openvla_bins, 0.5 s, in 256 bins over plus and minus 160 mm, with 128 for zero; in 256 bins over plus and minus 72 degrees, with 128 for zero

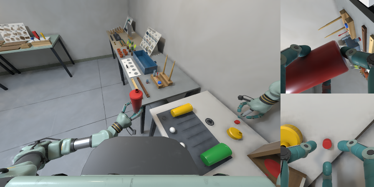R 674 139 613, -1 67 74, 89 -33 31, 44, tips 0 -30 147, 26 15 147, -26 15 147. L -21 90 595, 64 -58 51, 2 67 74, 59, tips 0 34 146, 34 -21 146, -33 -21 146. Base. Head 0 48. Camera 1443, 0 -67 -75

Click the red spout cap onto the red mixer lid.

127 128 128 128 128 128 79 128 128 128 128 128 128 128 128 128 128 128 128 128 128 128 80 128 128 128 128 128 128 128 128 128 128 128 128 128 128
